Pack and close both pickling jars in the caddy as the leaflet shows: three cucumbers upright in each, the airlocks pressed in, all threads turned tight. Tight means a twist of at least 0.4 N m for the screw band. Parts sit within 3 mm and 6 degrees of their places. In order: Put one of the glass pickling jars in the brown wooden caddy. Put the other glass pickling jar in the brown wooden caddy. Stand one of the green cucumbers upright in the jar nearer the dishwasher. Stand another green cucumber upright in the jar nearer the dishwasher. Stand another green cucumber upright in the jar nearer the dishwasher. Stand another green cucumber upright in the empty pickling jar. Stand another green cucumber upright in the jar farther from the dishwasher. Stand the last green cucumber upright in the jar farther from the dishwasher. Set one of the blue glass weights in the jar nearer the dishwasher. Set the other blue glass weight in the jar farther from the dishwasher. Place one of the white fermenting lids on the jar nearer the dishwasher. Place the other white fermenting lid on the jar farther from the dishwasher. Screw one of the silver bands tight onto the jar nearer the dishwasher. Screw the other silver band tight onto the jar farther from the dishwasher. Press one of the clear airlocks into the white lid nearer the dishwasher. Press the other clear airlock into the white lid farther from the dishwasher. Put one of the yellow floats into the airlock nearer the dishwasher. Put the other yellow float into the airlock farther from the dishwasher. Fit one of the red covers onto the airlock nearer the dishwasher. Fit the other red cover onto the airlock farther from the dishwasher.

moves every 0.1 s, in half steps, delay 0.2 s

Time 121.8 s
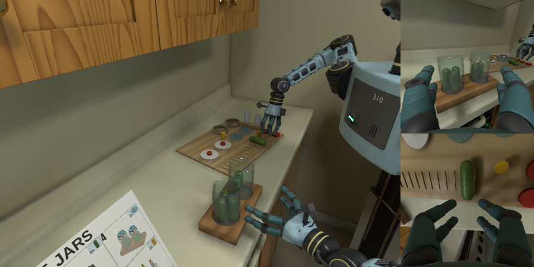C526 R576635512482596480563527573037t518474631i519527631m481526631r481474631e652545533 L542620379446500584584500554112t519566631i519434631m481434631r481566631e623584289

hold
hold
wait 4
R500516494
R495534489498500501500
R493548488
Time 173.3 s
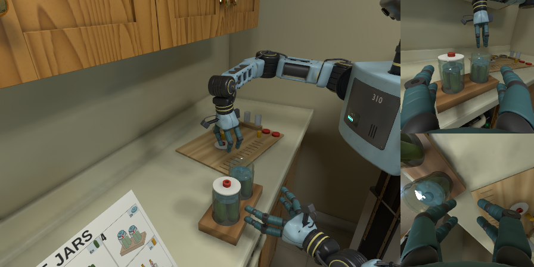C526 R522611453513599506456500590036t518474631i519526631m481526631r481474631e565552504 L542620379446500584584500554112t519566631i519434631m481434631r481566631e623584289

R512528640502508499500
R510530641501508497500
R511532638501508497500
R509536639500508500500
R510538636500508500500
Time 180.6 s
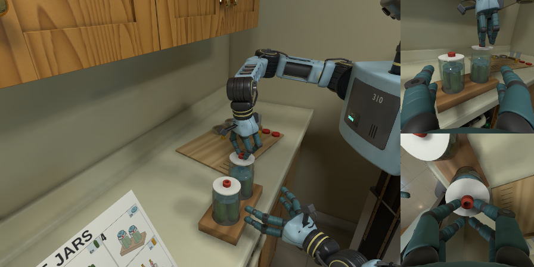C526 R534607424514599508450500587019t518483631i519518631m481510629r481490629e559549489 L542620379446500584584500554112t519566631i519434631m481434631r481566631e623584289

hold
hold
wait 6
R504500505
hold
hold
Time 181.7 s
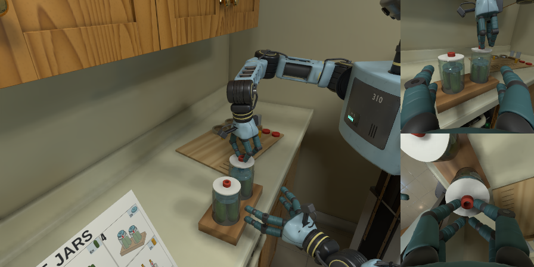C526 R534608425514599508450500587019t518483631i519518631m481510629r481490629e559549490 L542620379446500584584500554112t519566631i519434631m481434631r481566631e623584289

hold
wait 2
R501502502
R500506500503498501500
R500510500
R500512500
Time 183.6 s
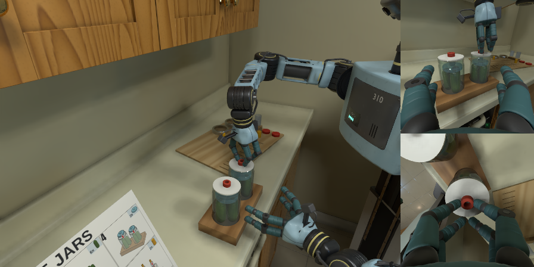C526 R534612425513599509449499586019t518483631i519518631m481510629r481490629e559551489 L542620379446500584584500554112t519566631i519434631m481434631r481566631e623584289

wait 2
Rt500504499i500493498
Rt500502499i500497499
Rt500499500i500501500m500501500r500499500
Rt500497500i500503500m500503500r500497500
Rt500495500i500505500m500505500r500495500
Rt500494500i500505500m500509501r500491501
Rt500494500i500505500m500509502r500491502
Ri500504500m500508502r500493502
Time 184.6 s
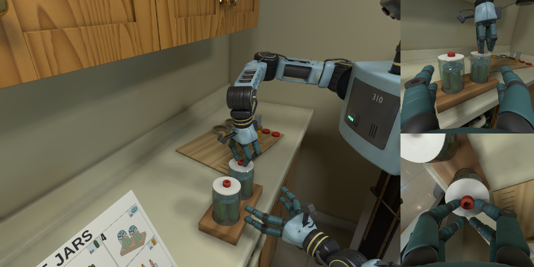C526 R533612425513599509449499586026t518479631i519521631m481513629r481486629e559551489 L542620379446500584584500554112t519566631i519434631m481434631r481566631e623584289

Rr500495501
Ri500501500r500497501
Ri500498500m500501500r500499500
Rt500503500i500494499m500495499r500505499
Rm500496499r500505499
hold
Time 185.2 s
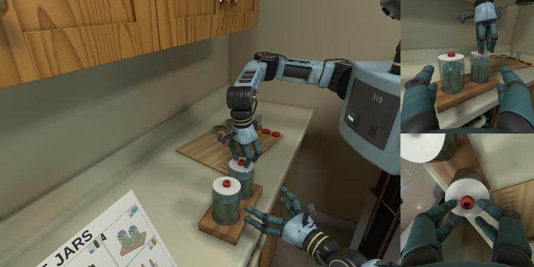C526 R534612425513599509449499586034t518475631i519524631m481522631r481478631e559551489 L542620379446500584584500554112t519566631i519434631m481434631r481566631e623584289

Ri500502501m500504501r500496501
R503492503i500503501 L500502500t500495500i500505500m500505500r500495500
R503476507t500500501 L492510497
R502462521t500490500i500510500m500511500r500489500 L477522496t500495500i500505500m500505500r500495500
R498464548t500479500i500522500m500522500r500478500 L453538502500502500500t500495500i500504500m500505500r500496500
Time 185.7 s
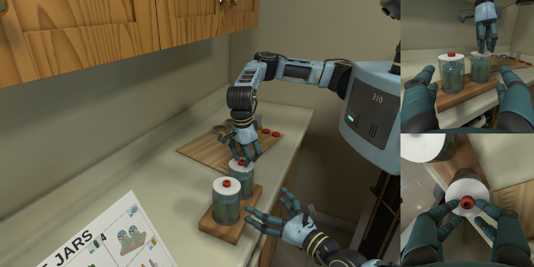C526 R534611425513599509449499586029t518477631i519522631m481522631r481478631e559551489 L541621378446500584584500554108t519562631i519438631m481438631r481562631e623584289

R495476578t500469500i500532500m500531500r500468500 L435550511500504500500t500495500i500505500m500505500r500495500
R491490605498498501500t500474500i500527500m500527500r500473500 L421556524t500498501i500503501m500503501r500497501
R489498621499498503500i500517499 L422554532498504501500t500491501i500515502m500515502r500485502
R489502627497496503500m500508499 L432542539t500499500i500502500m500502500r500498500
R492506629497496503500 L443528545498502501500t500493500i500511501m500511501r500489501
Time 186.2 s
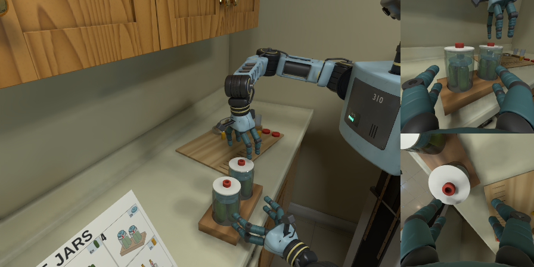C526 R532607439512599508449499586095t518443631i519555632m481555632r481445632e564549501 L529630380448499585585500552094t519555632i519445632m481445632r481555632e614595296

R492508629497494503500 L451514555t500504499i500495498m500494498r500505498
R492512629500494504500 L456504561
R490514629500494504500e560508566 L464500560
R490516629500494504500e562508561 L475498549
R490516629497494503500e561508555 L486498529i500498500r500502500
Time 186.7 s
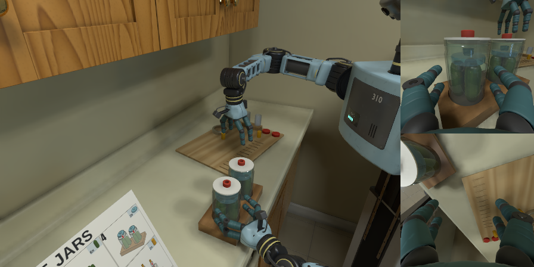C526 R530609465509599506446500584099t518442631i519557631m481558631r481443631e576552519 L518634391449499586586500551094t519556631i519446631m481445631r481554631e604603304

R492516629497494503500
R493518626
R491520627500496504500
R491522627500496504500
R489522627498494505500
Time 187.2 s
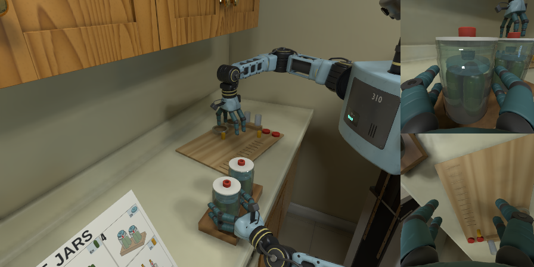C526 R527613494506600504442501582099t518442631i519557631m481558631r481443631e589554529 L516634395449500586586500551096t519556631i519444631m481444631r481556631e602604307

R491524627498494505500
R491526625498494505500
R492528624500494504500
R492530622500494504500
R492532622498494505500
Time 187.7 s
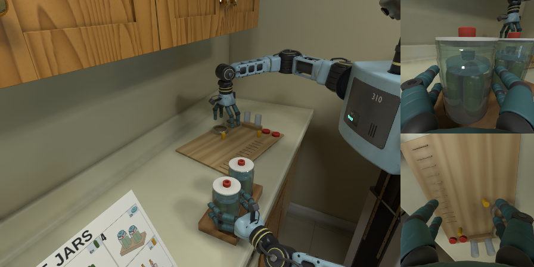C526 R525618519504600502439501579099t518442631i519557631m481558631r481443631e597557534 L516634395448500586586500552096t519556631i519444631m481444631r481556631e602604307

R491536620
R491542620498496505500
R490548614500496504500
R490556603e469510487
R493560583502498504500
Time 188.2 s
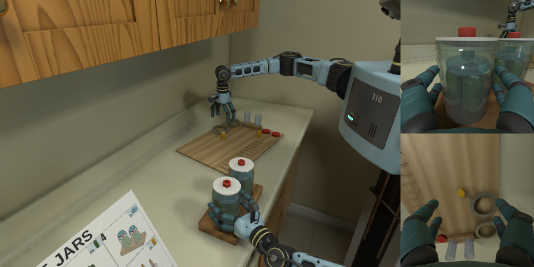C526 R523626542501600499437501577099t518442631i519557631m481558631r481443631e598560534 L516634395448500586586500552096t519556631i519444631m481444631r481556631e602604307

R496560554 L501500497
R498552527
R499532509
hold
hold
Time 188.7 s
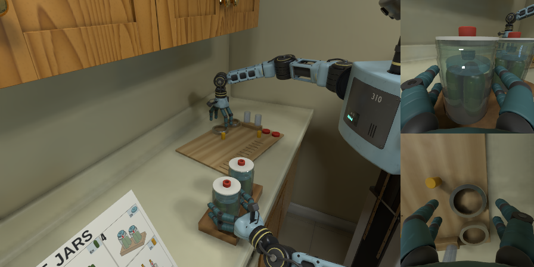C526 R521637553500600499436501577100t518442631i519557631m481558631r481443631e593562532 L516634395448500586586500552096t519556631i519444631m481444631r481556631e602604307

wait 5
R503498497
R502498495
R501498493 L503500497
hold
hold
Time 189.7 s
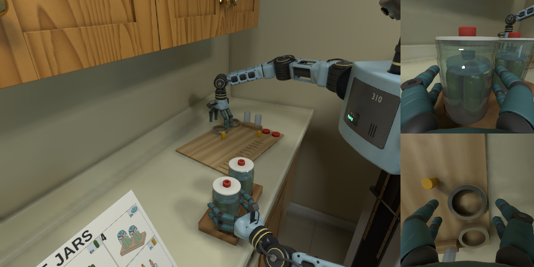C526 R521638553500600500436500577100t518442631i519557631m481558631r481443631e593563532 L516634395448500586586500552096t519556631i519444631m481444631r481556631e602604307

L501498497
L501498497
hold
R503500497
R501514497 L501500497
R501530497500498500500
R501542497 L499498498
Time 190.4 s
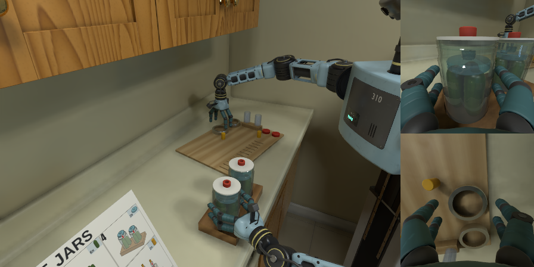C526 R521638553500600500436500577100t518442631i519557631m481558631r481443631e593563532 L516634395448500586586500552096t519556631i519444631m481444631r481556631e602604307

R502544499 L499498498
R502536499 L501498497
R502526499
R503514497
hold
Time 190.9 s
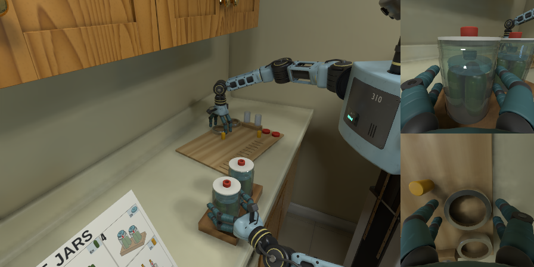C526 R521647553500600500435500576100t518442631i519557631m481558631r481443631e590566530 L516634395448500586586500552096t519556631i519444631m481444631r481556631e602604307

hold
Rt500505500i500494500m500494500r500505500 Lt500494500i500506500m500507500r500494500
R502498499t500511500i500488500m500488500r500511500 Lt500488500i500512500m500513500r500488500
Rt500511500i500488500m500488500r500511500 Lt500488500i500512500m500513500r500488500
Rt500511500i500490500m500489500r500511500 Lt500500499i500506500m500505500r500494500
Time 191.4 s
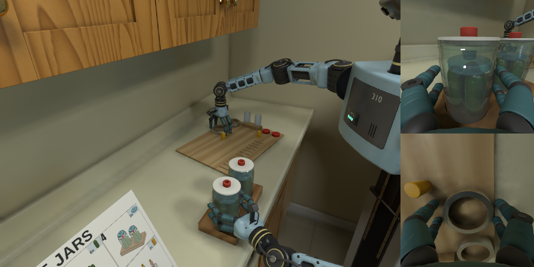C526 R521647552500600500435500576089t518447631i519552631m481553631r481447631e590566530 L516634394448500586586500552086t519551631i519449631m481450631r481552631e602604307

Rt500504500i500493500 Lt500493501i500511501m500513501r500488501
Rt500512500i500480500m500479500r500520500 Lt500483501i500525500m500527500r500474500
Rt500521499i500466496m500466496r500533497 Lt500475499i500535497m500537496r500463497
Rt500522498i500465495m500464495r500536495
Lr500464496
Li500534496
Ri500465495
Rt500521499
hold
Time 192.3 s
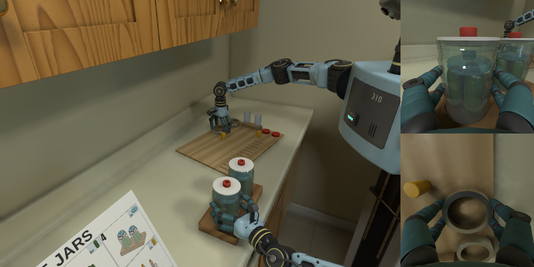C526 R521647553500600500435500576075t519454631i519546631m481546631r481453631e590566530 L516634395448500586586500552080t519548631i519452631m481453631r481549631e602604307

hold
R503472497
R501444493
R502412478500498500500
R502394456500496500500
R499394429500494500500
R498402406500490500500
R499416386499486498500
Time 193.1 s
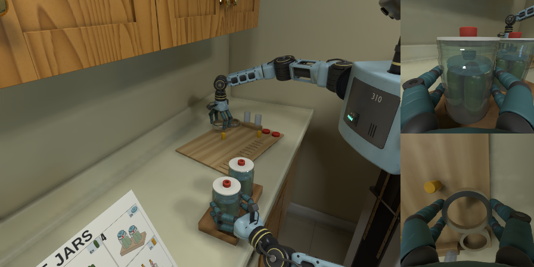C526 R521634549500600500434500575075t519454631i519546631m481546631r481453631e595561533 L516634395448500586586500552080t519548631i519452631m481453631r481549631e602604307

R497428376499482498500
R498438369499482498500
R497446367499480498500e480478489
R498452363499480498500
R497458361499480498500
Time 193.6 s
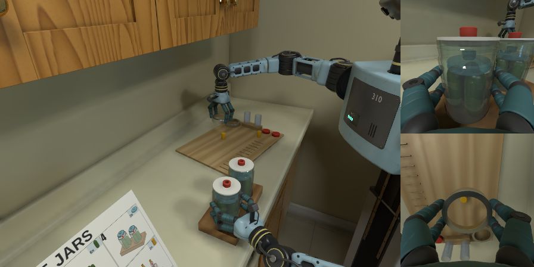C526 R520618524500600500426499567075t519454631i519546631m481546631r481453631e596557533 L516634395448500586586500552080t519548631i519452631m481453631r481549631e602604307

R499464360499480498500
R496468359497480499500
R498470358497480499500
R498472358498480501500
R498474358498482501500
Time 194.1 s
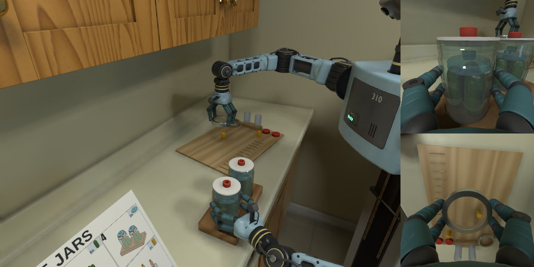C526 R519611499500600501418500558075t519454631i519546631m481546631r481453631e588554529 L516634395448500586586500552080t519548631i519452631m481453631r481549631e602604307

R498478358500482500500e437482446
R496480359500480500500e433480437
R496482359500480500500
R496484359498480501500
R498486358498480501500
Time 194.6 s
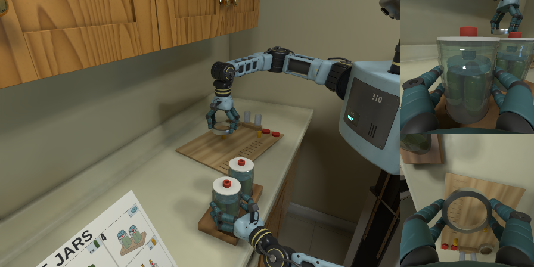C526 R518607471500600501411500546075t519454631i519546631m481546631r481453631e575550518 L516634395448500586586500552080t519548631i519452631m481453631r481549631e602604307

R499488360497480499500
R499490360498480501500
R498492358498482501500
R498494358498482501500
R498496358498482501500e461494384
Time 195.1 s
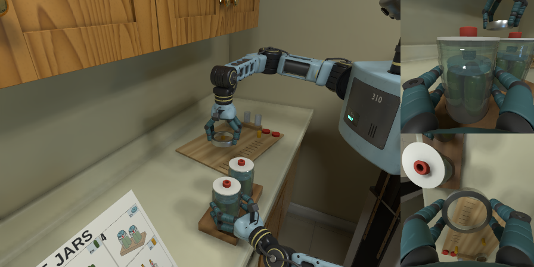C526 R516604440501600500405500532075t519454631i519546631m481546631r481453631e563549500 L516634394448500586586500552080t519548631i519452631m481453631r481549631e602604307

R497500361498480501500
R497502361499482503500
R498506363499486503500
R497512372499490503500
R498520389
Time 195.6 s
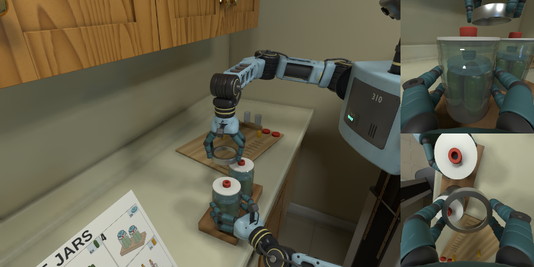C526 R515604411501600501402501520075t519454631i519546631m481546631r481453631e557549475 L516634394448500586586500552080t519548631i519452631m481453631r481549631e602604307

R498530421499496503500t499521499i501465495m501465495r501535496
R501534454i501465495m501465495r501535496
R501528482i501465495m501465495r501535496
Ri501465495m501465495r501535496
Ri501465495m501465495r501535495
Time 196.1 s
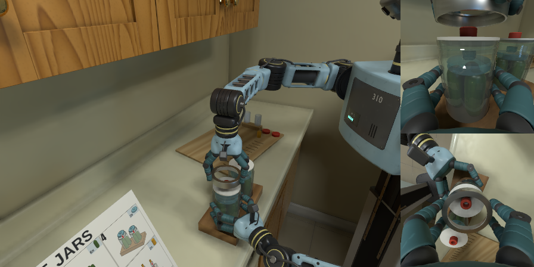C526 R515609395501600501402501517075t519454631i519546631m481546631r481453631e557552459 L516634394448500586586500552080t519548631i519452631m481453631r481549631e602604307

Ri501466495m501465495r501535495
Ri501466495m501465495r501535495
Ri501465495m501465495r501535495
Ri501465495m501465495r501535495
Ri501465495m501465495r501535495
Ri501466495m501465495r501535495
Ri501466495m501465495r501535495
Ri501466495m501465495r501535495
Ri501465495m501465495r501535495
Ri501465495m501465495r501535495
Ri501466495m501465495r501535495
Ri501466495m501465495r501535495
Ri501466495m501465495r501535495
R502500506i501466495m501465495r501535495
Ri501466495m501465495r501535495
Ri501466495m501465495r501535495
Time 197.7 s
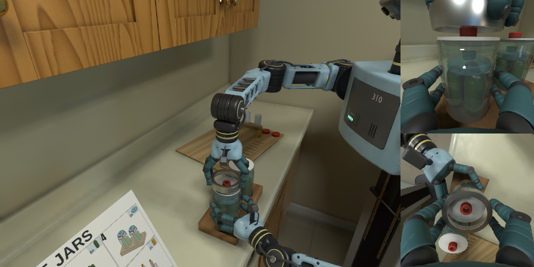C526 R515610395500600500402500517075t518454631i519546631m481546631r481453631e557553459 L516634394448500586586500552080t519548631i519452631m481453631r481549631e602604307

Ri501466495m501465495r501535495
Ri501466495m501465495r501535495
Ri501466495m501465495r501535495
Ri501466495m501465495r502535495
R503500503i502466495m502465495r502535495
R504504500i502466495m502465495r502535495
R506506500i502466495m502465495r502535495
R506510500i502466495m502465495r502535495
R504510500i502466495m502465495r502535495
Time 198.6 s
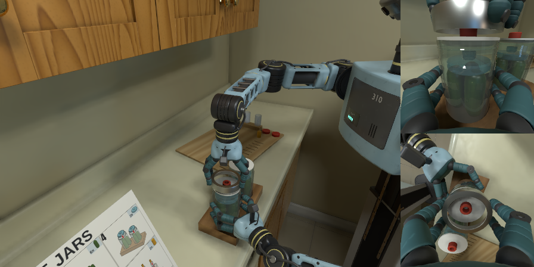C526 R515611396500600500402500517075t518454631i519546631m481546631r481453631e557553460 L516634394448500586586500552080t519548631i519452631m481453631r481549631e602604307

R504510500497500499500i502466495m502465495r502535495
R503510501i502466495m502465495r502535495
R503510501i502466495m502465495r502535495
R503510503i502466495m502465495r502535495
R503510503i502466495m502465495r502535495
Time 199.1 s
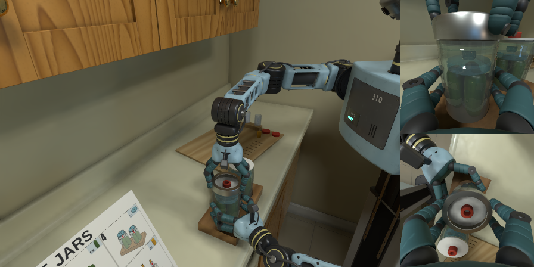C526 R515613395501600499402501517075t518454631i519546631m481546631r481453631e557554460 L516634394448500586586500552080t519548631i519452631m481453631r481549631e602604307

R503508503i502466495m502465495r502535495
R503498503i502466495m502465495r502535495 L503498501
Ri502466495m502465495r502535495
Ri502466495m502465495r502535495
Ri502466495m502465495r502535495
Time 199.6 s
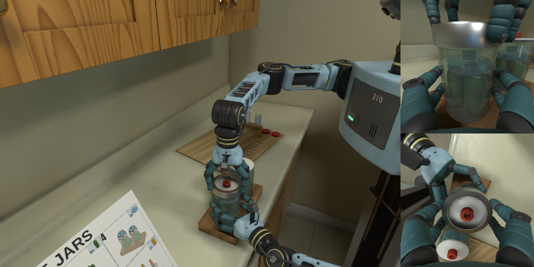C526 R515615395500600499402500517075t518454631i519546631m481546631r481453631e557555460 L516634394448500586586500552080t519549631i519452631m481453631r481549631e602604307

Ri502466495m502465495r502535495
Ri502466495m502465495r502535495
R502496506500506500500i502466495m502465495r502535495
R502498506500544500500i502466495m502465495r502535495
R502500506500586500500i502466495m502465495r502535495
R502502506500622500500i502466495m502465495r502535495
R502502506499636498500i502466495m502465495r502535495
R502504506499642498500i502466495m502465495r502535495
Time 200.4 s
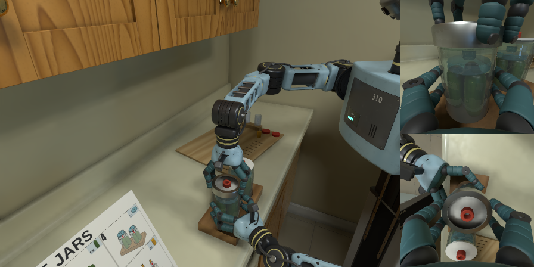C526 R515615395500600500419500559075t518454631i519546631m481546631r481453631e557554460 L516634394449500586586500551080t519549631i519452631m481453631r481549631e602604307

R503504503499644498500i502466495m502465495r502535495
R503502503500644500500i502466495m502465495r502535495
R503500503500644500500i502466495m502465495r502535495
R503500503500644500500i502466495m502465495r502535495
R503500503499644498500i502466495m502465495r502535495
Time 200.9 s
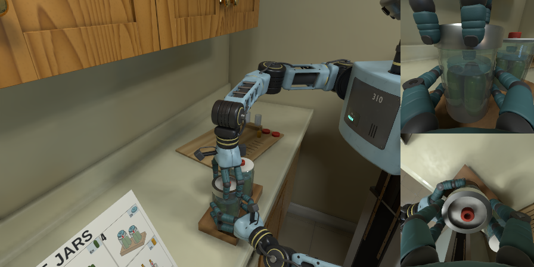C526 R515615395500600500495500600075t518454631i519546631m481546631r481453631e557554460 L516634394449500586586500551080t519548631i519452631m481453631r481549631e602604307

R503500503499642498500i502466495m502465495r502535495
R503500503500642500500i502466495m502465495r502535495
R503502503500642500500i502466495m502465495r502535495
R503500503500642500500i502466495m502465495r502535495
R503500503500642500500i502466495m502465495r502535495
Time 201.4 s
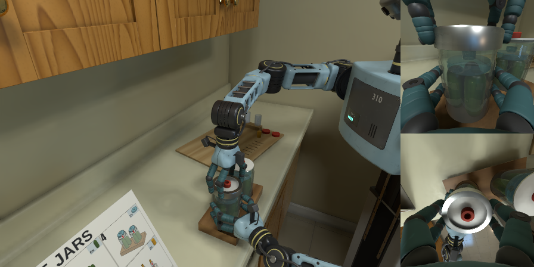C526 R515615395500600500581500558075t518454631i519546631m481546631r481453631e557553459 L516634394449500586586500551080t519548631i519452631m481453631r481549631e602604307

R503500501500642500500i502466495m502465495r502535495
R501500502500642500500i502466495m502465495r502535495
R501500502500642500500i502466495m502465495r502535495
R502500504500642500500i502466495m502465495r502535495
R502500504500642500500i502466495m502465495r502535495
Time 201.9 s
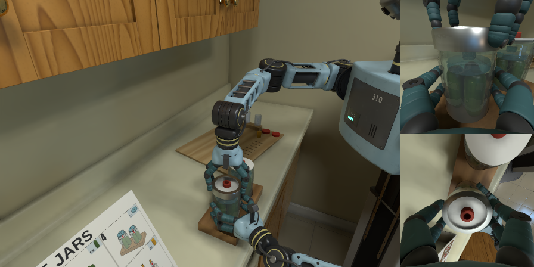C526 R515615395500600500593500464075t518454631i519546631m481546631r481454631e558552459 L516634394449500586586500551080t519548631i519452631m481453631r481549631e602604307

R502502504500642500500i502466495m502465495r502535495
R502500504500644500500i502466495m502465495r502535495
R502500504500644500500i502466495m502465495r502535495
R502500504500636500500i502466495m502465495r502535495
R502500504500598500500i502466495m502465495r502535495
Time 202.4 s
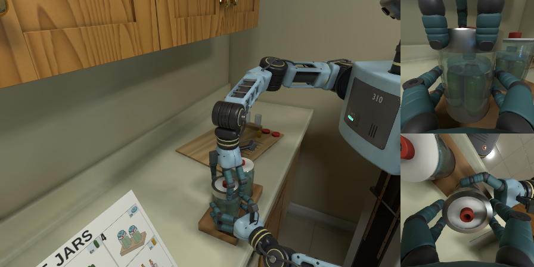C526 R516616395500600500520500402075t518454631i519546631m481546631r481454631e558551459 L516634394449500586586500551080t519548631i519452631m481452631r481549631e602604307

Ri502466495m502465495r502535495
R502500504500522500500i502466495m502465495r502535495
Ri502466495m502465495r502535495
Ri502466495m502465495r502535495
Ri502466495m502465495r502535495
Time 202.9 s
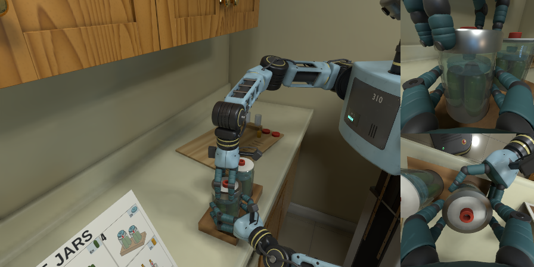C526 R516616395500600500477500403075t518454631i519546631m481546631r481454631e558550459 L516634394449500586586500551080t519548631i519452631m481452631r481549631e602604307

Ri502466495m502465495r502535495
Rt500511500i501482499m501482499r501518499
Rt500501500i500501500m500501500r500501500
Rt500498500i500502500m500502500r500498500
Rt500496500i500503500m500503500r500496500
Rt500492500i500506500m500506500r500492500
Rt500492500i500507500m500507500
Rt500496500i500505500m500504500r500496500
Ri500502500
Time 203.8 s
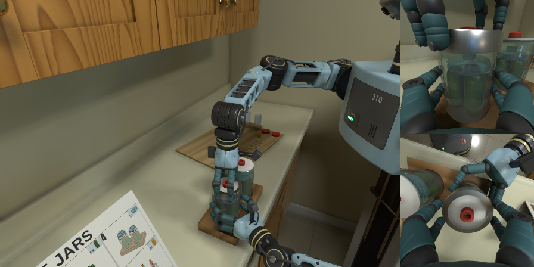C526 R515616395500600500477500403091t519446631i519553631m481553631r481446631e558550459 L516634394449500586586500551080t519548631i519452631m481453631r481549631e602604307

R503498503500476500500
R503498503500436500500
R503498503500396500500
R503498503498374501500
R503498501498366501500
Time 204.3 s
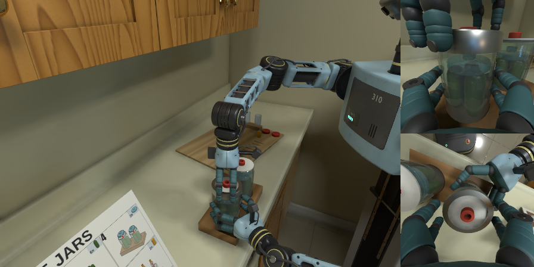C526 R515616395500600500513500401094t519445631i519555631m481555631r481445631e558550459 L516634394448500586586500552080t519548631i519452631m481453631r481549631e602604307

R503500501498362501500
R503500501500362500500
R503500503501362502500
R503498503501362502500
R503498503499362503500
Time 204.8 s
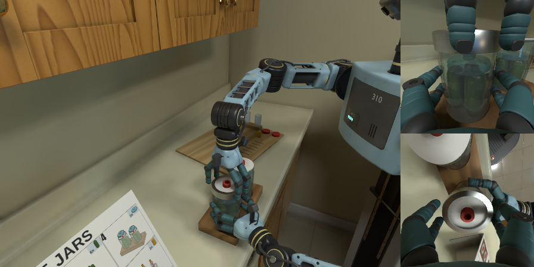C526 R515616395501600500588499453094t519445631i519555631m481555631r481445631e557552459 L516634394448500586586500552080t519548631i519452631m481453631r481549631e602604307

R503498503498362501500
R503498503500362500500
R503498503500362500500
R503498501501362502500
R503500503499362503500
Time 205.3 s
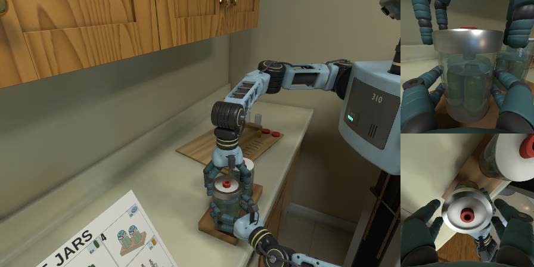C526 R515616395501600500593499537094t519445631i519555631m481555631r481445631e557554460 L516634394448500586586500552080t519548631i519452631m481453631r481549631e602604307

R503500503498362501500
R503498503498364501500
R501498502498364501500
R501498502499362503500
R503500503501362502500
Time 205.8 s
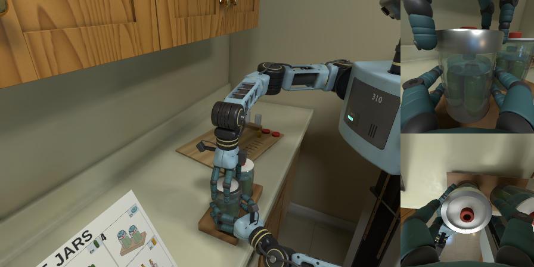C526 R515616395501600499522500597094t519445631i519555631m481555631r481445631e557555460 L516634394448500586586500552080t519548631i519452631m481453631r481549631e602604307

R503500503501362502500
R503498503500362500500
R503498503498362501500
R503498503498362501500
R503498503498386501500
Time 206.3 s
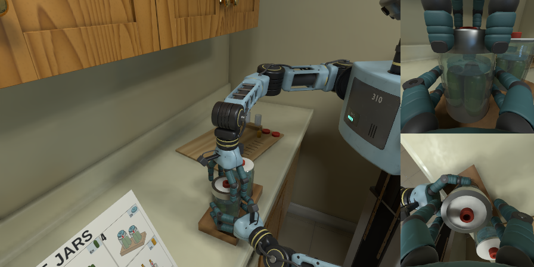C526 R515616395500600500426500567094t519445631i519555631m481555631r481445631e557556460 L516634394448500586586500552080t519548631i519452631m481453631r481549631e602604307

R503498501500426500500
hold
hold
Rt500512500i500489500m500489500r500511500
hold
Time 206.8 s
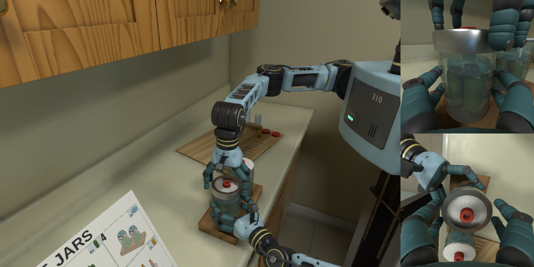C526 R515616395500600500405501531093t519446631i519555631m481554631r481446631e557556460 L516634394448500586586500552080t519548631i519452631m481453631r481549631e602604307

Rt500510500i500489500m500489500r500511500
Rt500503501i500495501m500494501r500505501
R502498504t500512500i500481500m500480500r500518500
Rt500522499i500467497m500467497r500532497
Rt500523498i500467496m500467496r500533496
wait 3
R502500504500522500500
R503500503500562500500
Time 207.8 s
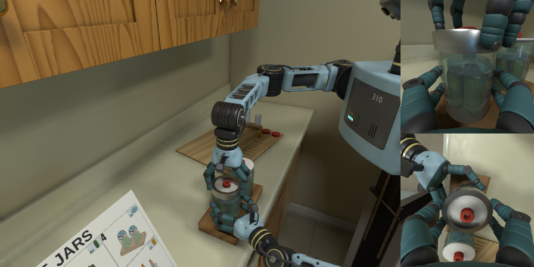C526 R515616395500600500405500531076t519454631i519546632m481546632r481454632e557556460 L516634394449500586586500551080t519548631i519452631m481452631r481549631e602604307

R503502503500598500500
R503504503500622500500
R502502504500630500500
R502502504500632500500
R502502504500632500500
